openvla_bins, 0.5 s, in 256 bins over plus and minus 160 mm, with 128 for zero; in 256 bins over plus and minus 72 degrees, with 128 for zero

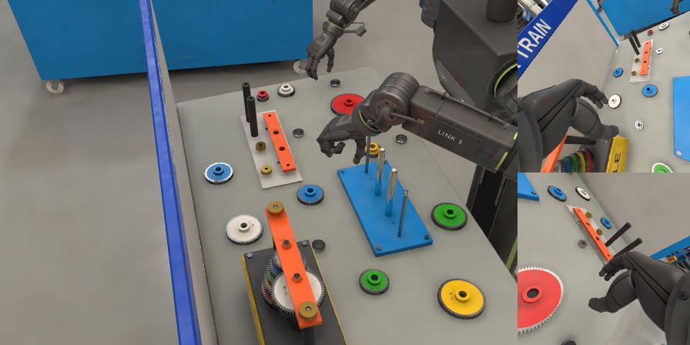R 187 -297 1640, 7 72 69, -82 44 -36, 42, tips 13 12 105, 20 66 105, 5 66 105, -8 34 56, -18 33 51. L 167 -35 1086, 8 72 69, 83 33 -44, 42, tips 13 -12 105, 20 -66 105, 5 -66 105, -8 -34 56, -18 -33 50. Base. Camera 1047, -8 -71 -70

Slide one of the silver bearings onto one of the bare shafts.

137 124 146 128 126 126 132 128 128 128 128 128 128 128 128 128 128 128 128 128 128 128 128 128 128 128 128 128 132 128 128 128 128 128 128 128 128 128 128 128 128 128 128 128 128 128 128
